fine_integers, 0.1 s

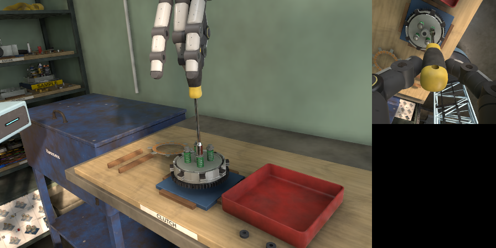R 702 -29 308, 0 -1 -100, -30 -95 1, 26, tips 0 -26 175, 30 95 176, 0 23 177, -30 100 175. Camera 723 -590 371, -7 94 -32, 100 5 -7
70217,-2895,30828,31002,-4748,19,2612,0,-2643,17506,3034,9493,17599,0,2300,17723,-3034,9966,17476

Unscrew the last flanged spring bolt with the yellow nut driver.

70275,-2774,30532,30783,-5970,16,1150,0,-1359,17087,3034,9472,17608,0,254,16984,-3034,9939,17491
